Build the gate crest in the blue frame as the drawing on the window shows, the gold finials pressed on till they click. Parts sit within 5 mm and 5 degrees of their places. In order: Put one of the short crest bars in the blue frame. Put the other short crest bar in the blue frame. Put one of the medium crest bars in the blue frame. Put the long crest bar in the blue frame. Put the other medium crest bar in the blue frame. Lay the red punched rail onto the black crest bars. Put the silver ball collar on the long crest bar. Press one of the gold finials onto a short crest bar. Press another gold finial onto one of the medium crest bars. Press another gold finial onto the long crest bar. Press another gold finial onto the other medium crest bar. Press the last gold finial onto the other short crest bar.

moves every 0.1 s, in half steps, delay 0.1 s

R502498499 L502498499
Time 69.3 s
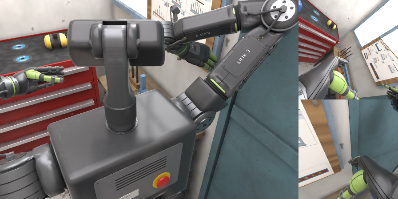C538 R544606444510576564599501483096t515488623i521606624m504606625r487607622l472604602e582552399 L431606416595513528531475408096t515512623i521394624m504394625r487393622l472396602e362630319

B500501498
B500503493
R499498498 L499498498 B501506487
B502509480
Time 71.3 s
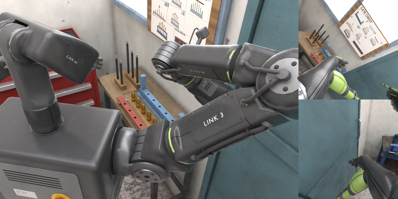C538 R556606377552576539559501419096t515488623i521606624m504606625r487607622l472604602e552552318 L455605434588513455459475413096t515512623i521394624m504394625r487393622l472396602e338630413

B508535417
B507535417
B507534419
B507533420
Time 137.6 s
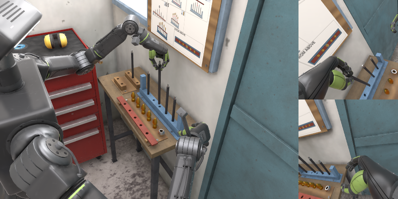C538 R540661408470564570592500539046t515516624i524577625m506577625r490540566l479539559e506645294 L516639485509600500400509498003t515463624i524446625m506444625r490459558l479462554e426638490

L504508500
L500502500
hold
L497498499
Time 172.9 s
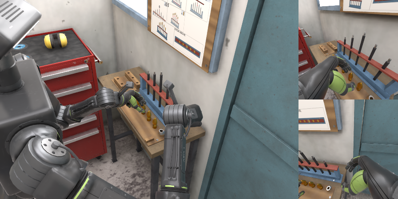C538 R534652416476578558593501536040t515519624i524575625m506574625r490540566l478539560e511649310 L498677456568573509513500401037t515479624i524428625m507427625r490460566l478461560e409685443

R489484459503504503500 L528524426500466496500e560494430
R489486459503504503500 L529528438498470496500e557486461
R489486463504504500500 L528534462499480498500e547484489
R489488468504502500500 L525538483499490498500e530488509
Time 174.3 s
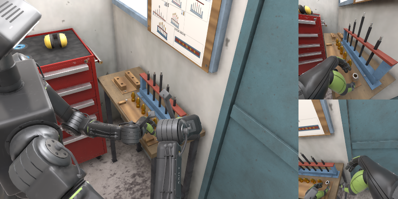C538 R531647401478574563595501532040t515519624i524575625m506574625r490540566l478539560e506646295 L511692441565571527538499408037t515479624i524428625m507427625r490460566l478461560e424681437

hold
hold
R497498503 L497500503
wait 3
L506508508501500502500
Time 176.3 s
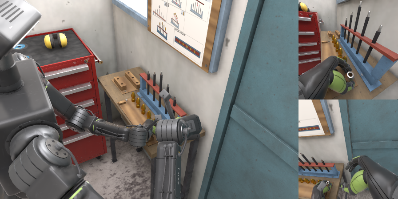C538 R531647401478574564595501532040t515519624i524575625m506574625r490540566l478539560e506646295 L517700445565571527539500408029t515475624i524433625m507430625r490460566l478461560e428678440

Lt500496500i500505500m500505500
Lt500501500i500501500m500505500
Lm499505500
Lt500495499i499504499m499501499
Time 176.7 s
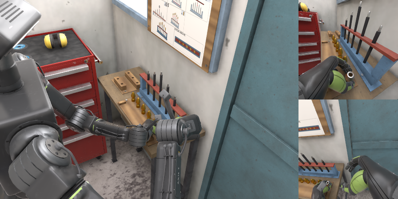C538 R531647401478574564595501532040t515519624i524575625m506574625r490540566l478539560e506646295 L517700445565571527539500408027t515476624i524434626m507433625r490460566l478461560e428678440

Lt501488498i499507499m499503499r500500498l501500498
Lt501483496i499509498m499505498r500500497
L497496499m500506498r500500497l501500497
L498474501i499510497m500507498r500500497
L498444501t501488497i499509497m500506498r500500497l501500497
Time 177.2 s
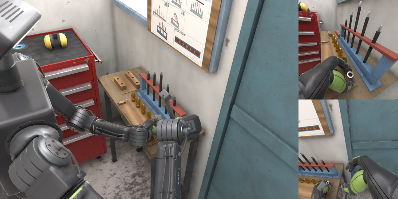C538 R531648401478574564595501532040t515519624i524575625m506574625r490540566l478539560e506646295 L517699445564572527538500408024t515473624i524435626m506433625r490460563l479461557e428678440

L498424505t502490498i499507498m500505499r500500497
L496416512t502488497r500500497l500500498e523482519
L490410528500504500500t502486497i499507498m499505498r500499497l500500498e519480535
L484404546500506500500t502485496i499508498m499506498l500500498e512478545
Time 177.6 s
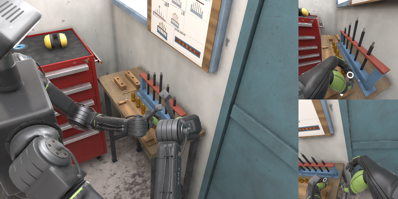C538 R531647401478574564595501532040t515519624i524575625m506574625r490540566l478539560e506646295 L517683446565571526538500407024t515474624i524436626m507434625r490460560l479461554e432675445

L482406555500506500500t502484496r500499498l500499498e508484534
L482406555500506500500i498509498m500506498e505492513
L482406555502506499500r499499499l500499499e510494498
L482406555502506499500l500499499e517492493
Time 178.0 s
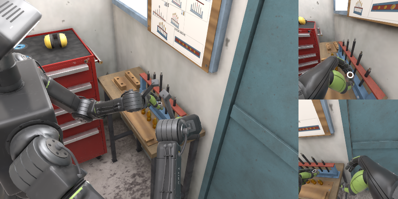C538 R531647401478574564595501532040t515519624i524575625m506574625r490540566l478539560e506646295 L513663458566572522533499406024t515473624i524435626m506434625r490459557l479460552e433672449

L482406555502506499500e525486492
L483406557502506499500t503485496i499509497r500499499l500499499e531478496
L488414559500504500500e532468510
L497426562500504500500e532462524
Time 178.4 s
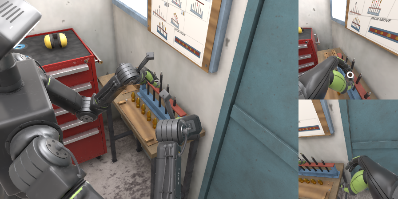C538 R531647401478574564595501532040t515519624i524575625m506574625r490540566l478539560e506646295 L510642470567572519528500404024t515473624i524436626m506434625r490458556l478458551e440668449

L516454565e522468528
L532480560
L527498545
L517508525
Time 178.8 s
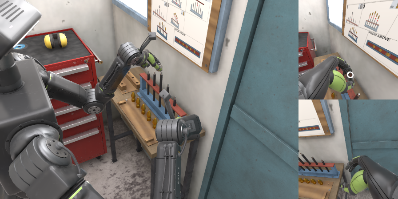C538 R531648401478574564595501532040t515519624i524575625m506574625r490540566l478539560e506646294 L515634483567572518527500404024t515473624i524436626m506434625r490458556l478458551e444662453

L506514510
L499514503
hold
hold
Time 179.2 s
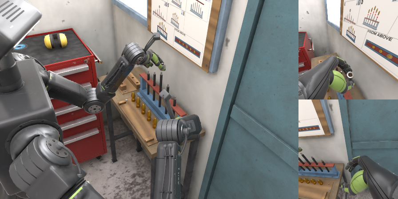C538 R531647401478574564595501532040t515519624i524575625m506574625r490540566l478539560e506646294 L517638485567572518527500404024t515473624i524436626m506434625r490458556l478458551e442663453

hold
hold
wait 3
L496506502
L494514502
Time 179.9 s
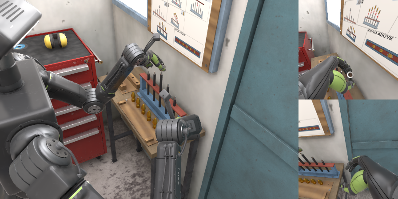C538 R531647401478574564595501532040t515519624i524575625m506574625r490540566l478539560e506646294 L517638485567572519527500404024t515473624i524436626m506434625r490458556l478458551e442664453

L494520500
L496522500
L496522502
L496524502t501485496r500499500
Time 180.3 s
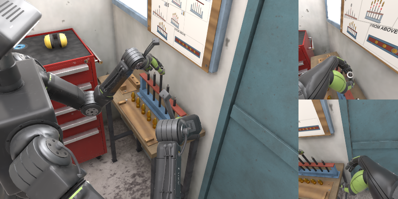C538 R531647401478574564595501532040t515519624i524575625m506574625r490540566l478539560e506646294 L516644486567572519527500404024t515473624i524436626m506434625r490458556l478458551e439667452

L498528501
L498536501e478518500
L496544502
L496550502
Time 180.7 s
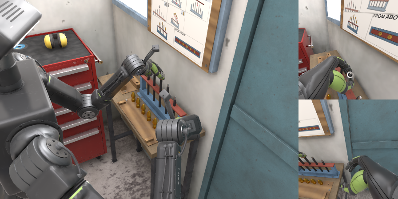C538 R531648401478574564595501532040t515519624i524575625m506574625r490540566l478539560e506646294 L517652486567572519527500404024t515473624i524436626m506434625r490457556l478458551e435671451

L497552499
L497550499e468518507
L498544501e469510524
L497540503e472504527
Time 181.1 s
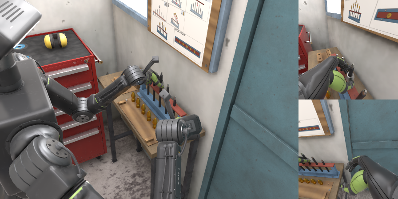C538 R531647401478574564595501532040t515519624i524575625m506574625r490540566l478539560e506646294 L517663486567572519527500404024t515473624i524436626m506434625r490457556l478458551e428674453

L496530502e479502522
L497520499e486500514
Le492500508
L498502501
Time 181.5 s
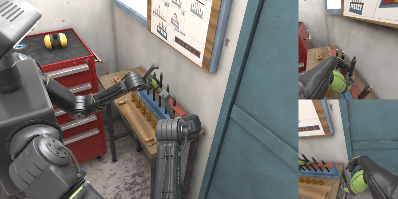C538 R531647401478574564595501532040t515519624i524575625m506574625r490540566l478539560e506646294 L517668486567572519527500404024t515473624i524436626m506434625r490457556l478458551e425674456

hold
hold
Lt501492498i499505499m500503499
L496500500t499500500i500501500m500501500
Lt500502500i500498500m500498500
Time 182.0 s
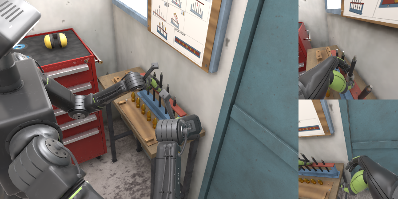C538 R531648401478574564595501532040t515519624i524575625m506574625r490540566l478539560e506646294 L517668486567572519527500404025t515474624i524435626m507434625r490457556l478458551e425674456

L496500500t500504500i500496500m500496500
Lt500506499i500491499m500492500r500501502l500501501
Lt500504500m500492501r500500504l501503503
Lt500501500i500496500m499492501r500501504l500501504
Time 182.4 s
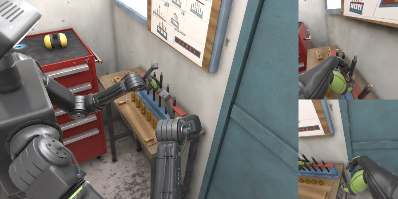C538 R531647401478574564595501532040t515519624i524575625m506574625r490540566l478539560e506646294 L516668486567572519527500404037t515480624i524427625m507428625r490458558l478460552e425674456

Lr500503504l500501503
L494498500i500501500r500502504l500499504
L474490496r500502504l501501504
L453482491499502498500r500500502l501501504
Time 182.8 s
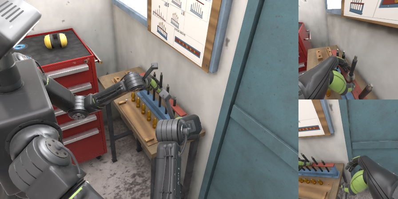C538 R531648401478574564595501532040t515519624i524575625m506574625r490540566l478539560e506646294 L513667485567572519527500404039t515479624i524427625m506423625r490460564l478461558e424675456

L443480493500508500500m500502500r500500502
L441486499501516502500m501503500
L443496509500526504500m501503500e435508536
L449506517499534507500m500502500r500500501e423502545
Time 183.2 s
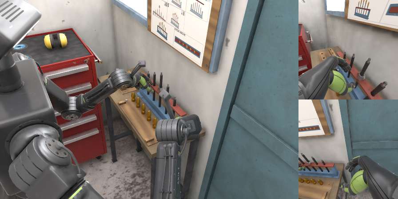C538 R531647401478574564595501532040t515519624i524575625m506574625r490540566l478539560e506646294 L502665484568573511515500401038t515479624i524427625m507426625r490460565l479461559e412678460

L450510525499536507500
L450514530498534505500
L444524538500526504500
L439536547501514502500
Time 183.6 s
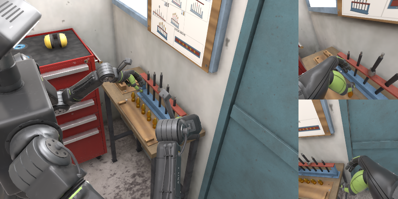C538 R531647401478574564595501532040t515519624i524575625m506574625r490540566l478539560e506646295 L489670492565576493490500401037t515479624i524427625m506427625r490460566l479461560e393676468

L439544556500506500500
L440552564e407482506
L443552565
L452550557
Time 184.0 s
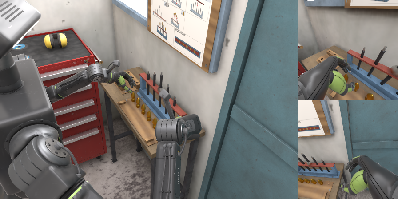C538 R531647401478574564595501532040t515519624i524575625m506574625r490540566l478539560e506646295 L478680504565576492488500401037t515479624i524427625m506427625r490460566l479461560e373673470

L479546537
L502536516
L509520501
hold
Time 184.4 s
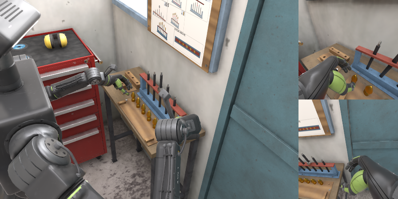C538 R531648401478574564595501532040t515519624i524575625m506574625r490540566l478539560e506646295 L477689509565576492488500401037t515479624i524427625m506427625r490460566l479461560e371673468

L499498498
hold
hold
hold
hold
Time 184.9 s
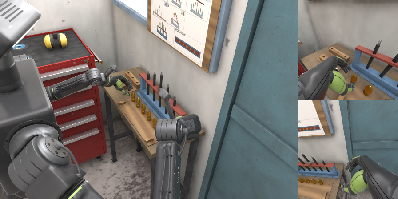C538 R531648401478574564595501532040t515519624i524575625m506574625r490540566l478539560e506646295 L477689509565576492489500401037t515479624i524427625m506427625r490460566l479461560e371673468

hold
hold
hold
L499498498
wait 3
L507510497t500497500i500501500m500502500
L516524498t501492499i499504500m500504499r500499498l500499499
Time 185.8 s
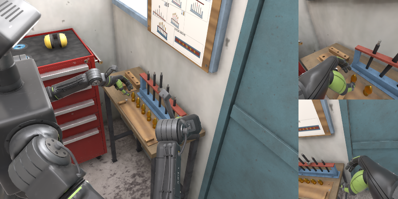C538 R531647401478574564595501532040t515519624i524575625m506574625r490540566l478539560e506646295 L478690509565576492489500401036t515479624i524427625m506427625r490460566l479461560e372674468

L521528498t500497500i500502500m500502500r500499500l500499500
L520522496500500500500t500493499i499504499m500504499r500499499l500500499
L509512496t499503500i500499500m500499500r500500501l500500501
L501502497
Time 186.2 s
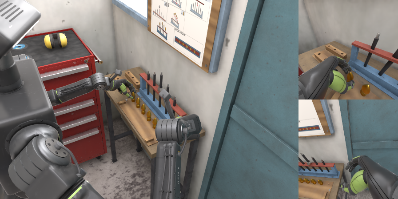C538 R531648401478574564595501532040t515519624i524575625m506574625r490540566l478539560e506646295 L482695509564576492489499401027t515473624i523431625m506431625r490459565l478461559e375676466

Lt500505501
hold
Lt500496500i500504500m500504500
Lt500494500
Lt500494500i500505500m500504500
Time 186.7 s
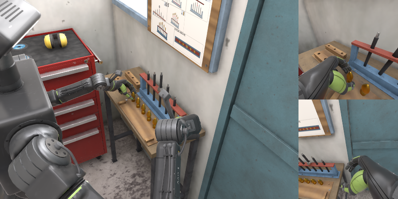C538 R531647401478574564595501532040t515519624i524575625m506574625r490540566l478539560e506646295 L482695508564576492489500401029t515475624i523431625m506431625r490460566l478461560e375676466

Lt500496500i500505500m500504500
Lt500496500i500505500m500504500
Lt500496500i500505500m500504500
Lt500500499i500501500m500499500
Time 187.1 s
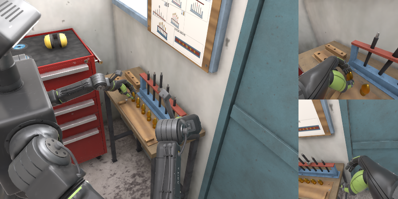C538 R531647401478574564595501532040t515519624i524575625m506574625r490540566l478539560e506646295 L482695508564576492489500401019t515471625i524437626m506436625r490460566l478461560e375676466

Lt501492498i500503499m500502499r500500499l501500499
Lt501485495i499506497m500506497r500500497l501500497
Lt502480494i498509497m500509497
L498492501r500500497l501500497
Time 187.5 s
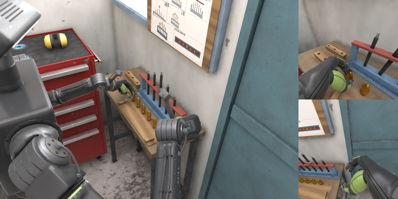C538 R531647401478574564595501532040t515519624i524575625m506574625r490540566l478539560e506646295 L482695509564576492489499401017t515469624i524437625m506436625r490460563l479461557e375676466

L498470501i499509497r500500497l500500498
L499442498r500500497l500500498e508486525
L504424490r500500497l500500498e517486530
L512418478500498500500e534490525
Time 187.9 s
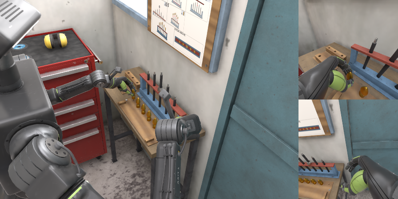C538 R531647401478574564595501532040t515519624i524575625m506574625r490540566l478539560e506646295 L482687508564576493489500401016t515468624i524438625m506436625r490460560l479460555e377674470

L527424456501494502500r500499497l500499498e559500512
L542434435501492502500e582508499
L549442421499492503500e595510489
L549444421499490503500r499499499l500499498e602506484
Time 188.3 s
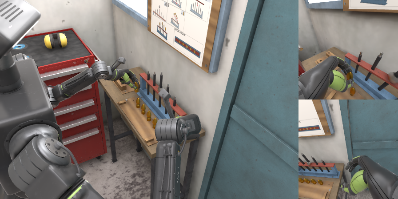C538 R531647401478574564595501532040t515519624i524575625m506574625r490540566l478539560e506646295 L489671498564577495493500400016t515468624i524438625m506436625r491459557l479460553e393675470

L549444421501490502500e606500480
L551446420501492502500e609492476
R497496499 L551446420501492502500r500499499e610484472
L548448422499492503500e606476469
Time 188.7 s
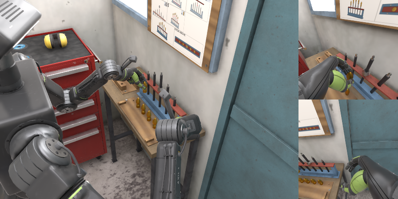C538 R531648401478574564595501532040t515519624i524575625m506574625r490540566l478539560e506646295 L500660480563578500500500400016t515468624i524438625m506436625r490458557l478459551e417674465

L547448424499492503500
L545452431501492502500e593480433
L552456442500492500500e586482410
L562462451500494500500e577472425
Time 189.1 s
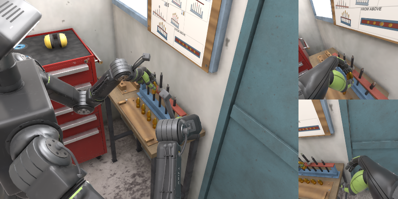C538 R531647401478574564595501532040t515519624i524575625m506574625r490540566l478539560e506646295 L513648463561579505508500400016t515468624i524438625m506436625r490458556l478459551e437669451

L569474469500496500500e560460468
L572488492e544454508
L561498505500500500500e528458525
L539506510e513472527
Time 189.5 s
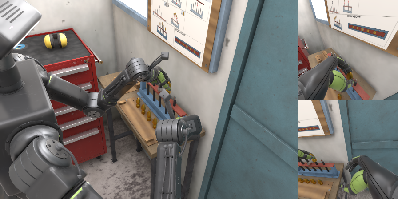C538 R531647401478574564595501532040t515519624i524575625m506574625r490540566l478539560e506646295 L528645459560579506510500400016t515468624i524438625m506436625r490458556l478459551e448660449

L518510506e503486523
L505514502e494496518
L498510501e494500511
hold
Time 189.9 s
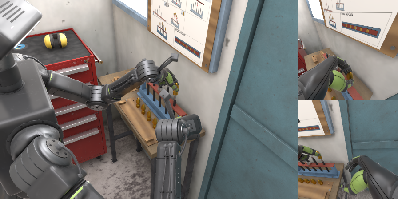C538 R531647401478574564595501532040t515519624i524575625m506574625r490540566l478539560e506646294 L531647459561579506510500400016t515468624i524438625m506436625r490458556l478459551e448658453

hold
hold
hold
Lm499509497
hold
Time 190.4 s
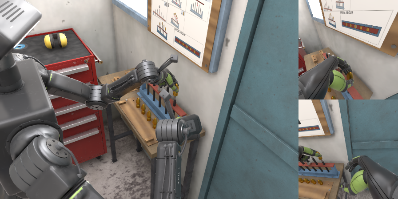C538 R531647401478574564595501532040t515519624i524575625m506574625r490540566l478539560e506646295 L531647459561579506509500400016t515468624i524438625m506437625r490458556l478459551e448658453

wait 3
L496498502
hold
L496498502
L496498502
hold
hold
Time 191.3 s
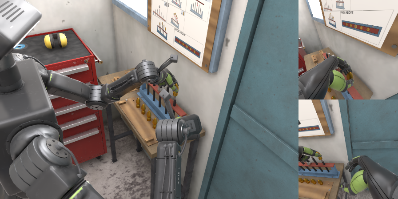C538 R531647401478574564595501532040t515519624i524575625m506574625r490540566l478539560e506646295 L531648459561579506509500400016t515468624i524438625m506437625r490458556l478459551e447658453

L496502502
L498506501
L498510501
L498512501
L496510502
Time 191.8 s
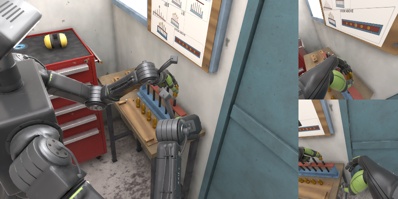C538 R531647401478574564595501532040t515519624i524575625m506574625r490540566l478539560e506646295 L531650459561579506509500400016t515468624i524438625m506437625r490458556l478459551e446659453

L496508502
L496506502
hold
hold
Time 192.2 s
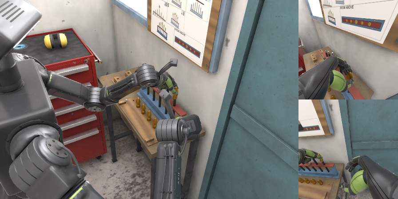C538 R531647401478574564595501532040t515519624i524575625m506574625r490540566l478539560e506646295 L531652459561579506509500400016t515469624i524438625m506437625r490458556l478459551e446660453

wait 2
L498506501t502478492i498510497m500510495r500499500
L499514503t503471488i497514495m500513493
L497518503t503470487m500514493
L496520502t503469487i498516495m500514494
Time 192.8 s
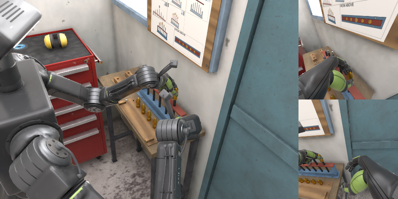C538 R531647401478574564595501532040t515519624i524575625m506574625r490540566l478539560e506646295 L531653460561579506509500400015t517468624i523438625m506438624r490457556l478459551e445661452

L496526502t501470487
L499532503
L499530503t499470487i496516494
Lt500470487i496516494
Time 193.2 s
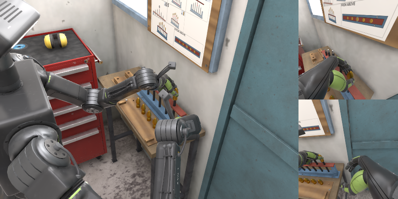C538 R530647401478574564595501532040t515519624i524575625m506574625r490540566l478539560e506646295 L531654460563578506509501400015t519468624i525437625m507438624r490457556l478459551e444662452

hold
hold
L499512503
L499498503
